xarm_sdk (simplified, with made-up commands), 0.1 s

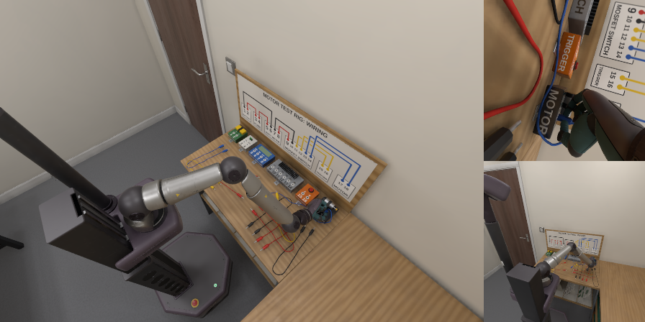R 698 -399 867, 61 -65 -45, 74 67 3, 0, tips 17 37 106, 18 58 109, 7 45 62, -10 43 56, -22 42 51. Base. Camera 175 -523 1862, 33 50 -80, 78 -62 -7
arm.set_servo_cartesian([697.7, -398.9, 867.1, 176.0, 63.4, 128.6])
arm.set_gripper_position(0)
arm.move_thumb(16.7, 36.6, 105.8)
arm.move_index(18.4, 57.9, 109.0)
arm.move_middle(6.7, 45.4, 62.3)
arm.move_ring(-10.0, 43.1, 55.7)
arm.move_little(-21.8, 41.5, 50.8)
base.move(0.0, 0.0, 0.0)

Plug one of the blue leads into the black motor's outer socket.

arm.set_servo_cartesian([698.0, -399.5, 869.0, 175.9, 63.5, 128.5])
arm.move_thumb(18.9, 48.1, 99.4)
arm.move_index(20.9, 45.4, 101.5)
arm.move_middle(6.6, 45.4, 62.2)
arm.move_ring(-10.4, 42.7, 55.7)
arm.move_little(-21.4, 41.2, 51.2)
